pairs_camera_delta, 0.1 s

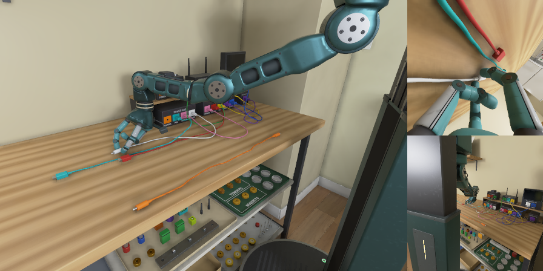R -273 45 763, -45 87 -21, -44 -42 -80, 29, tips 0 29 106, 17 10 152, -17 10 153. Base. Camera 370, 1 -91 -42

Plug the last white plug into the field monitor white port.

position x=+0 y=+1 z=+1 rotation rx=+0.0 ry=+0.1 rz=-0.1 grip=-23 thumb thumb_x=+0 thumb_y=+0 thumb_z=+0 index index_x=-18 index_y=-10 index_z=-9 middle middle_x=+19 middle_y=-11 middle_z=-10 | base forward=+0 left=+0 turn_left=+0.0
